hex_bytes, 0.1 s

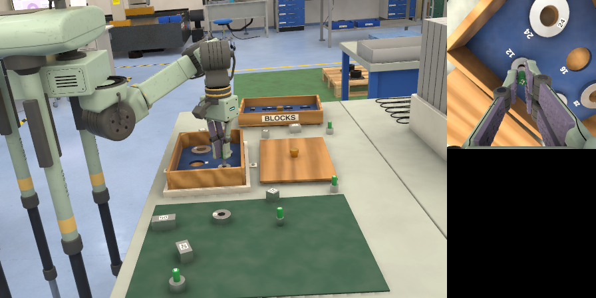R -36 436 1052, 0 100 0, -75 0 66, 9. Base. Camera 1357, -3 38 93, 100 8 0

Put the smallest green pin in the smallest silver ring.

8008008107F4807800F19800800800
